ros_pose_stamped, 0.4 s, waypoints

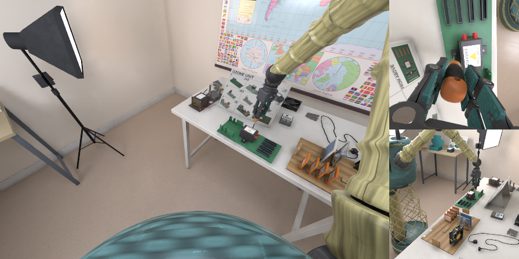R 772 -415 200, 2 0 -100, -35 94 0, 31. Camera 131 -5 731, 70 -4 -72, -5 -100 0
pose: {position: {x: 0.7720, y: -0.4150, z: 0.2001}, orientation: {x: -0.176, y: 0.984, z: 0.000, w: 0.011}}
gripper: {position: 0.0312}

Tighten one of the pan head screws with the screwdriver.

pose: {position: {x: 0.7725, y: -0.4142, z: 0.1977}, orientation: {x: 0.103, y: 0.995, z: -0.002, w: 0.006}}
gripper: {position: 0.0217}
